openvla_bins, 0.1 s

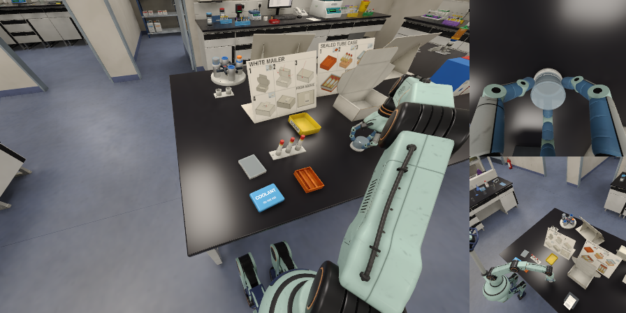R 587 -70 722, 0 64 77, 13 -76 64, 51, tips 0 -32 147, 29 17 147, -30 17 147. Base. Head -17 50. Camera 553, 0 -64 -77

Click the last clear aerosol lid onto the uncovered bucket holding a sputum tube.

128 128 128 128 128 128 59 128 138 123 117 122 120 139 122 121 128 128 128 128 128
